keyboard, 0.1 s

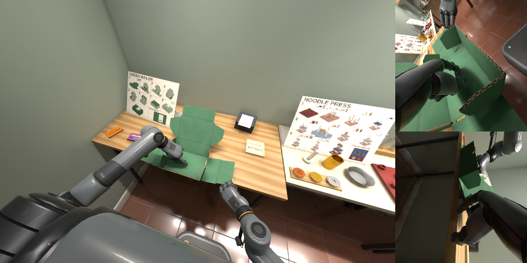R 159 640 228, 33 66 68, -77 -23 60, 30, tips 17 14 123, 26 77 125, 6 44 75, -13 40 67. L -117 635 386, 0 98 19, -96 -5 28, 0, tips 35 -78 94, 30 -111 121, 6 -40 65, -13 -38 60. Head 18 47. Camera 1454, 0 73 68, 100 0 0

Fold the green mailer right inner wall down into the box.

R> a4 r12 w2 i1 q1 j3 x1 middle 0 0 -1
